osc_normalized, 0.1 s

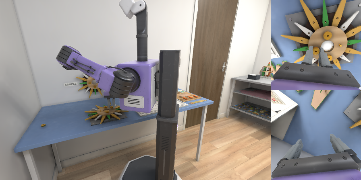R 400 -319 77, 0 0 -100, 4 100 0, 94. L 311 -49 56, 0 0 -100, 92 38 0, 23. Base. Camera -176 722 455, 34 -89 -29, -94 -35 -2

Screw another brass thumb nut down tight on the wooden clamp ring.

[0.000, 0.000, 0.000, 0.000, 0.000, 0.000, -1.00, 0.001, 0.000, -0.009, 0.000, 0.000, 0.000, 1.00, 0.000, 0.000, 0.000]
